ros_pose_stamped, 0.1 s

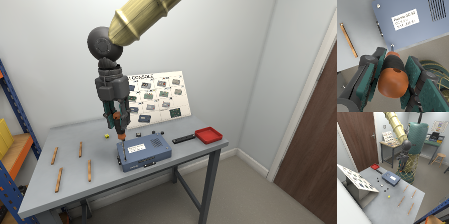R 735 -132 218, 1 -3 -100, -87 -49 1, 31. Base. Camera 329 110 472, 57 -70 -44, -77 -63 1
pose: {position: {x: 0.7349, y: -0.1318, z: 0.2184}, orientation: {x: 0.862, y: -0.507, z: 0.009, w: 0.009}}
gripper: {position: 0.0308}
base: {forward: 0.0000, left: 0.0000, turn_left: 0.000}

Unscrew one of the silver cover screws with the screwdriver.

pose: {position: {x: 0.7347, y: -0.1330, z: 0.2142}, orientation: {x: 0.958, y: -0.288, z: 0.011, w: 0.007}}
gripper: {position: 0.0216}
